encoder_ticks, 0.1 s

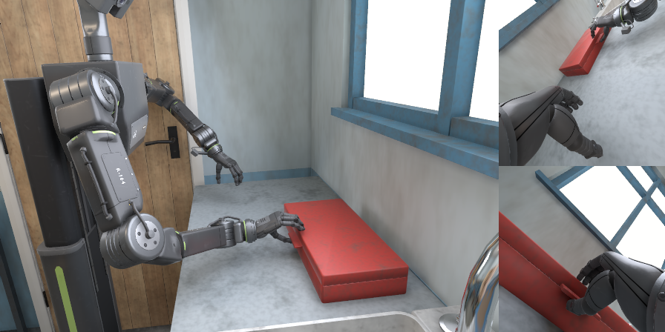R joints 15 27 -61 87 -78 -56 113, 532 -104 66, 82 0 -57, 57 1 82, 33, tips 12 11 105, 17 57 104, 3 58 103, -10 66 102, -23 68 92. L joints 43 86 -87 127 30 -21 38, 359 279 97, 4 -3 -100, -82 57 -6, 72, tips 13 3 104, 17 -82 105, 4 -82 105, -10 -82 102, -24 -82 89. Torso joints 811. Base. Camera 348 -926 514, 8 96 -28, 99 -9 -5
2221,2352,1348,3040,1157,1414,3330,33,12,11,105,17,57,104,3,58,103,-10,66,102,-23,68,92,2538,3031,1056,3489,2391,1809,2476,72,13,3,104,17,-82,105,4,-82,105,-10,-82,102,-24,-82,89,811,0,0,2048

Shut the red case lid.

2202,2361,1345,3060,1155,1404,3324,18,12,13,105,17,53,103,4,50,100,-10,66,102,-23,67,91,2539,3030,1056,3488,2392,1809,2476,73,13,3,105,17,-82,105,4,-81,105,-10,-82,102,-23,-83,89,810,0,0,2048
